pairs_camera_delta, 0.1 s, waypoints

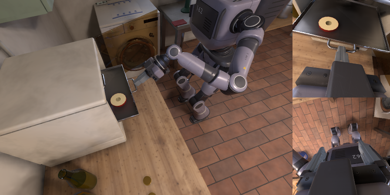R 201 -486 698, 7 59 81, -31 -76 58, 94. L -42 -69 667, -76 58 29, -35 -74 57, 0. Camera 681, -7 -59 -81

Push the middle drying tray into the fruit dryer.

R: position x=+0 y=+0 z=+0 rotation rx=+0.0 ry=+0.1 rz=+0.0 | L: position x=-63 y=+19 z=-8 rotation rx=-0.2 ry=+0.0 rz=+2.0
